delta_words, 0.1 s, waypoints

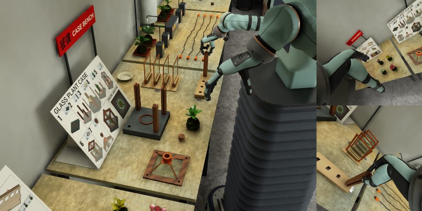R 224 845 1526, 0 100 0, -96 0 27, 6, tips 13 26 104, 13 53 105, 5 36 59. L 156 470 655, 0 100 0, 100 0 8, 81, tips 13 10 103, 18 -89 104, 3 -89 105. Base. Camera 1007, -1 61 79, 100 2 0

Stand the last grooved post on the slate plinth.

R up 16 ccw 1 close 6t503521492i503478491m500500496 L right 0 tipaway 0 B500500500
